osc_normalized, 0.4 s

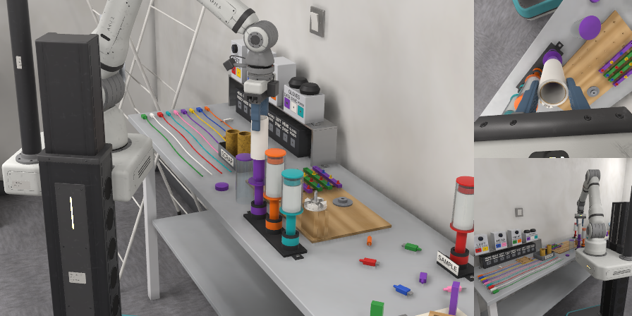R -52 -461 272, 1 0 -100, 97 -23 1, 43. Base. Camera -1940 -694 919, 92 14 -36, 15 -99 0

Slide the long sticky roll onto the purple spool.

[-0.002, 0.000, -0.266, 0.000, 0.000, 0.000, 0.24, 0.000, 0.000, 0.000]
